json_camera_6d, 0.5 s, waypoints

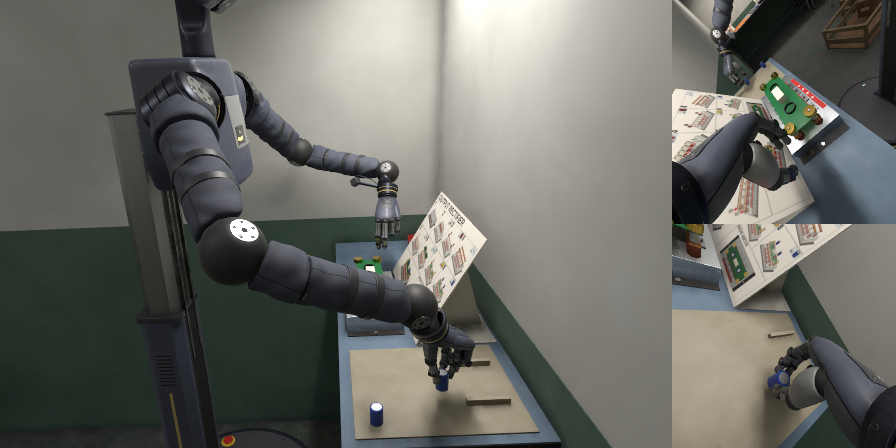R 206 292 870, 4 95 31, 74 -24 63, 16, tips 15 31 124, 24 61 126, 6 63 125, -10 40 62, -21 39 56. L 141 55 1369, 4 95 32, 13 -32 94, 32, tips 16 -23 124, 24 -70 125, 6 -70 125, -10 -41 63, -21 -39 59. Base. Camera 1475, -4 -95 -32
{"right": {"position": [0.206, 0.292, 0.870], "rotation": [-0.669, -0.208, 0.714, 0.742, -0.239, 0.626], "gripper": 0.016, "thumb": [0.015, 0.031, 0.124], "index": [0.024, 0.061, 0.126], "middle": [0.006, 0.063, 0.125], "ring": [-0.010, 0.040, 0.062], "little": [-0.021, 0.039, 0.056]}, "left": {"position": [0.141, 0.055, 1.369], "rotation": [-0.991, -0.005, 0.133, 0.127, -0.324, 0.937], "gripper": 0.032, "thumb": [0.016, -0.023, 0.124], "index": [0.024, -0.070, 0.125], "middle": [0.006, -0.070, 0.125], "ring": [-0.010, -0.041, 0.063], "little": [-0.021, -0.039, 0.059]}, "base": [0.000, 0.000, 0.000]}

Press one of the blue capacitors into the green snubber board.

{"right": {"position": [0.151, 0.214, 0.956], "rotation": [-0.894, -0.111, 0.434, 0.446, -0.302, 0.843], "gripper": 0.001, "thumb": [0.018, 0.057, 0.114], "index": [0.021, 0.047, 0.121], "middle": [0.005, 0.052, 0.120], "ring": [-0.010, 0.041, 0.058], "little": [-0.021, 0.041, 0.052]}, "left": {"position": [0.171, 0.044, 1.447], "rotation": [-0.863, 0.194, -0.466, -0.503, -0.258, 0.825], "gripper": 0.032, "thumb": [0.016, -0.023, 0.124], "index": [0.024, -0.071, 0.125], "middle": [0.006, -0.070, 0.125], "ring": [-0.010, -0.041, 0.066], "little": [-0.021, -0.039, 0.059]}, "base": [0.000, 0.000, 0.000]}
